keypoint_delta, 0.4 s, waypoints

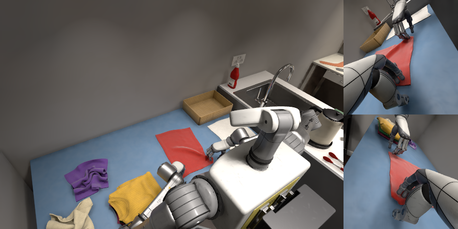R 334 1055 802, -7 100 0, -100 -7 -6, 38, tips 14 24 134, 25 78 135, 7 78 135, -12 79 131. L 97 1056 661, 3 100 6, -51 7 -86, 37, tips 14 -24 134, 25 -77 135, 7 -77 136, -12 -78 132. Base. Camera 1081, 4 66 75, 100 -5 0

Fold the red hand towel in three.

R523499501505500500496499499t500498500i500500500m500500500r500500500 L492498485497500496502499503t500501500i500500500m500498500r500499500 B500500500
